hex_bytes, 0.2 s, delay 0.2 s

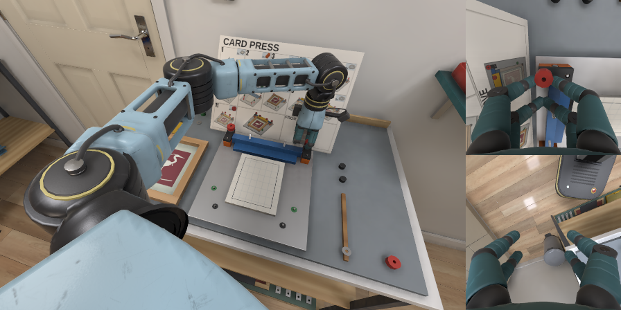R 429 382 -120, 0 100 0, -77 0 64, 70, tips 19 -43 131, 19 43 131, -19 43 131, -19 -43 131. L 211 461 443, 0 100 0, -27 0 -96, 17, tips 19 17 129, 19 -16 130, -19 -5 128, -19 5 127. Base. Head 47 50. Camera 535, 0 77 64, 100 0 0

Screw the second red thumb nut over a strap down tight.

7FB8048008008008005FC8008008008008008008008008008008008008037C88037FE7FDAEAFC3800800800800800800800800800800800800800800800800800
